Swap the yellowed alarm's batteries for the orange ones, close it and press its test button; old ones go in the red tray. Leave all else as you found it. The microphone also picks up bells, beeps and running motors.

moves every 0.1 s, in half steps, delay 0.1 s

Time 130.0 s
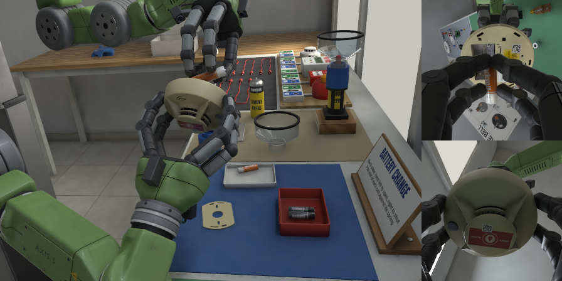C525 R489545374533443576409502541084t520449646i518549646m482549647r482448647e408557368 L493533385475559423529580553000t518506646i518493646m482487647r482513647e444523465

Ri497450485m497449485r497557486 L498500500
Ri497450485m497449485r497557486 L493504495498500500500
Ri497450486m497449485r497557486 L490508488496500499500
Ri497450486m497449486r497557486 L488512486
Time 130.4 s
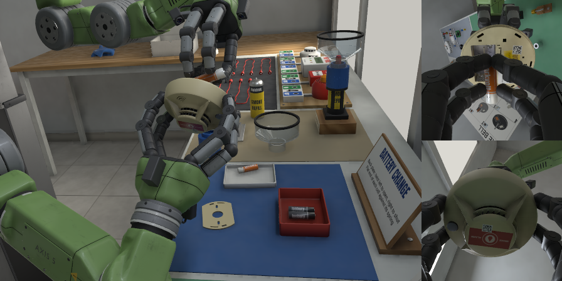C525 R489545374533443576409502541084t520449646i518549646m482549647r482448647e408557368 L492534383475559423529581552000t518506646i518493646m482487647r482513647e444524465

Ri497450486m497449486r497557486 L486512485
Ri497450485m497449485r497557486 L488510488500502500500
Ri497450485m497449485r497557486 L491508492
Ri497450486m497449485r497557486 L493506495502504502500
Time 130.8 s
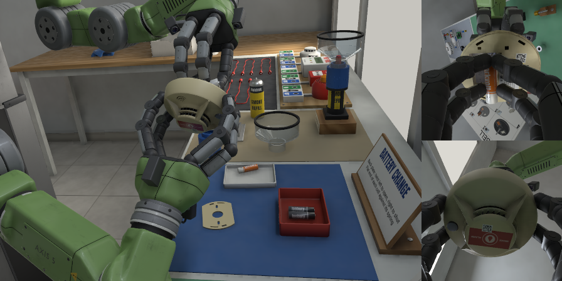C525 R489545374533443576409502541084t520449646i518549646m482549647r482448647e408557368 L490537380474558423529581551000t518506646i518493646m482487647r482513647e442525464

Ri497450486m497449486r497557486 L492502499
Ri497450486m497449486r497557486 L496498501500502502500
Ri497450485m497449485r497557486
Ri497450485m497449485r497557486
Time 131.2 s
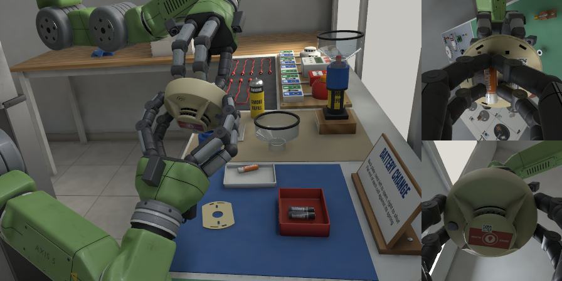C525 R489545374533443576409502541084t520449646i518549646m482550647r482448647e408557368 L489538379472558424529581551000t518506646i518493646m482487647r482513647e443525464

Ri497450486m497449485r497557486
Ri497450486m497449486r497557486
Ri497450486m497449486r497557486 Lt500502499i500500499m500504498r500496498
Ri497450485m497449485r497557486 Lt500508500i500494500m500499499r500501499
Ri497450485m497449485r497557486 Lt500511501i500490501m500496500r500504500
Ri497450486m497449485r497557486 Lm500495500r500504500
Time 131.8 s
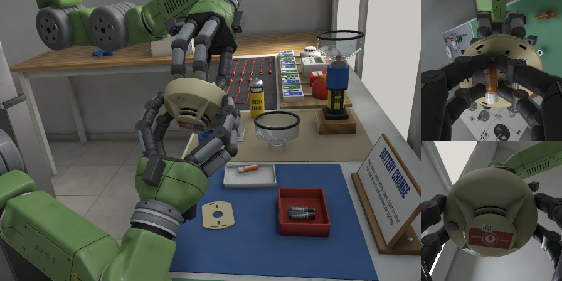C525 R489545374533443576409502541084t520449646i518549646m482550647r482448647e408557368 L489537379472558424529581551005t518511646i518490646m482486646r482514647e443525464

Ri497450486m497449486r497557486 Lm500496500
Ri497450486m497449486r497557486 Lm500498500
Ri497450486m497449486r497557486
Ri497450485m497449485r497557486 L500498502
Ri497450485m497449485r497557486 L507494505503502509500
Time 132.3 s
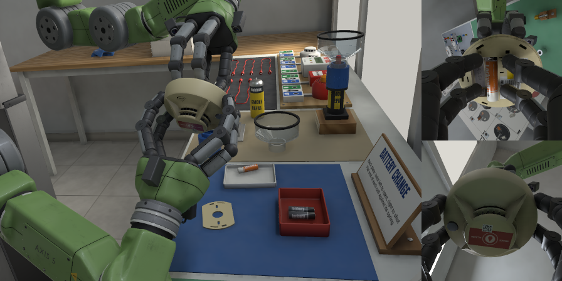C525 R489545374533443576409502541084t520449646i518549646m482550647r482448647e408557368 L489537379472558424529581551018t518517647i518483647m482482647r482517647e443525464

Rt500537495i497450486m497449486r497557486 L517490509503506515500t500496500i500504500m500503500r500496500
Ri497450486m497449486r497557486 L524488513503512515500t500494500i500505500m500505500r500495500
Ri497450486m497449486r497557486 L526488511506516513500t500494500i500506500m500505500r500495500
Rt499536495i497449486m497449486r497557486 L524490504506516511500t500494500i500506500m500505500r500495500
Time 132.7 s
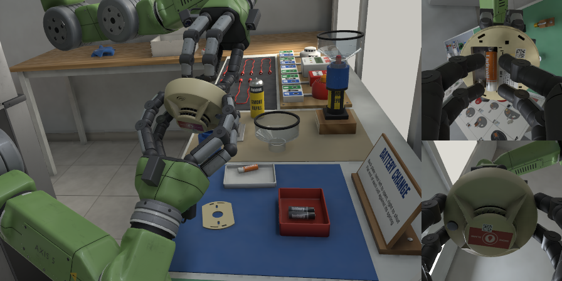C525 R489545374533443576409502541083t520449647i518549646m482549647r482448647e408557368 L493536381463557426524582551012t518514647i518486647m482485647r482515647e450520462

Ri497449486m497449486r497557486 L514494499504514509500t500494500i500506500m500505500r500495500
Ri497449486m497449486r497557486 L504498499t500494500i500506500m500505500r500494500
Ri497449486m497449486r497557486 L496500499i500505500m500505500r500494500
Ri497449486m497449486r497557486 L491502496m500505500r500495500
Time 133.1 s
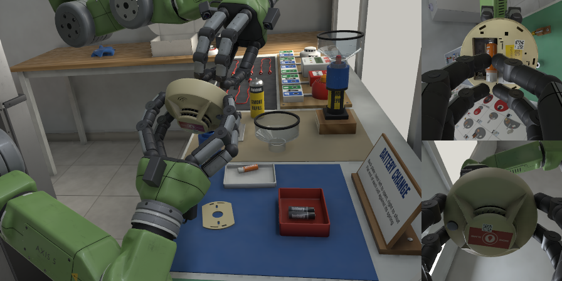C525 R489545373533443576409502541083t520449647i518549646m482549647r482448647e408557368 L496535381452556432524582552000t518506647i518492647m482491647r482508647e458513458

Ri497449486m497449486r497557486 L489504496t500495498i500506497m500504498r500495498
Ri497449486m497449486r497557486 L487508494i500507497m500505498
Ri497449486m497449486r497557486 L487510494i500507497r500495498
Ri497449486m497449486r497557486 L485510491t500494498i500508497m500506498r500495498
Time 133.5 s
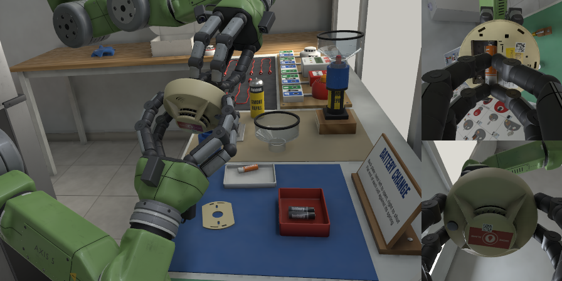C525 R489545373533443576409502541083t520449647i518549646m482550647r482448647e407557368 L495536380453556432524582552000t518506647i518493647m482493647r482506647e457515458

Ri497449486m497449486r497557486 L485508493
Ri497449486m497449486r497557486 L493498505t500495498i500507497
Ri497449486m497449486r497557486 L497494514500500498500m500505498
Ri497449486m497449486r497557486 L501496518509490485500t500501499i500502498m500501499r500499499
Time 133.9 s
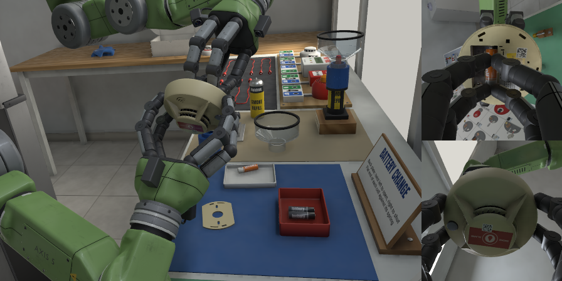C525 R489545373533443575409502541083t520449647i518549646m482549647r482448647e407557368 L493537379453556432524582552000t518505647i518493648m482493647r482506647e455516458

Ri497449486m497449486r497557486 L503500519518486477500t500509499i500494499m500494500r500507500
Ri497449486m497449486r497557486 L503502515528502483500t500513499i500489499m500490500r500511500
Ri498449486m498449486r498557486 L503502507530516493500i500489500m500490500r500510500
Ri498449486m498449486r498557486 L499506494518512499500t500505500m500494500
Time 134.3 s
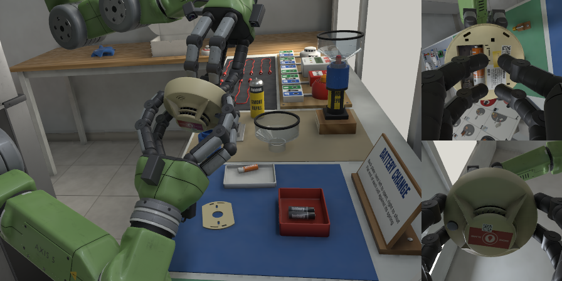C525 R489544374533443576409502541083t520449647i518549646m482549647r482448647e408557368 L494538383462571441532570564013t518515646i518486646m482487646r482513647e453515458

Ri498449486m498449486r498557486 L495512485i500497500
Ri498449486m498449486r498557486 L489512484
Ri498449486m498449486r498557486 L484510485t500499500i500501500m500498501
Ri498450486m498449486r498557486 L484510487m500496502
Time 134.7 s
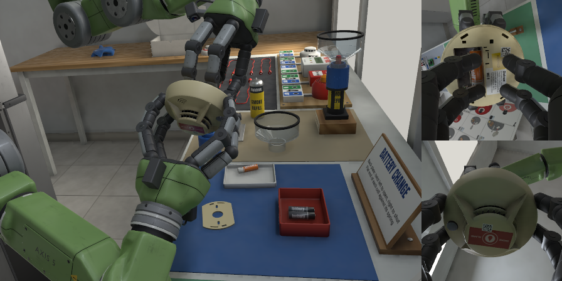C525 R489545373533443575409502541083t520449647i518549646m482549647r482448647e408557368 L494540379460574446534566566020t518518646i518482646m482487645r482517647e455511454

Ri498449486m498449486r498557486 L486508489m500494503
Ri498450486m498449486r498557486 L489508494m500491504
Ri498449486m498449486r498557486 L488506498m500489504
Ri498449486m498449486r498557486 L482502509m500488505
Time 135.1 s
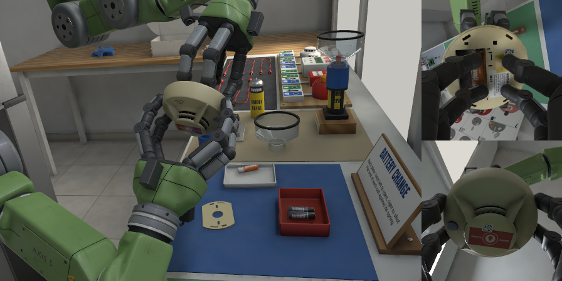C525 R489545373533443575409501541084t520449647i518549646m482550647r482448647e407557368 L492541378461574446534566566018t518517646i518483646m482489644r482518647e454513453

Ri498449486m498449486r498557486 L476496520m500486505
Ri498449486m498449486r498557486 L483490525498500502500m500485505
Ri498449486m498449486r498557486 L493484525492496501500m500486504
Ri498449486m498449486r498557486 L502480521482490501500
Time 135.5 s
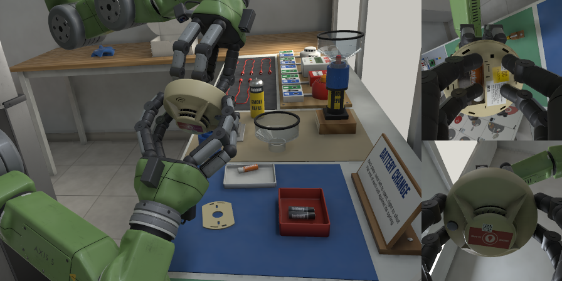C525 R489545373533443575409502541083t520449647i518549646m482549647r482448647e407557368 L489539382461573445533568566018t518517646i518483646m482479648r482518646e451513456

Ri498449486m498449486r498557486 L507480518475484502500m500502499
Ri498449486m498449486r498557486 L506480513471480501500m500507498
Ri498449486m498449486r498557486 L504480509474482499500m500508498
Ri498449486m498449486r498557486 L501488506484490499500
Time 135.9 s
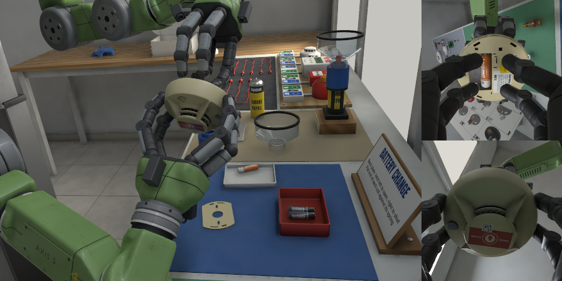C525 R489545374533443576409502541083t520449647i518549646m482549647r482448647e408557368 L491535384469562428526579556018t518517646i518483646m482479648r482518646e446519463

Ri498449486m498449486r498557486
Ri498449486m498449486r498557486
Ri498449486m498449486r498557486
Ri498449486m498449486r498557486
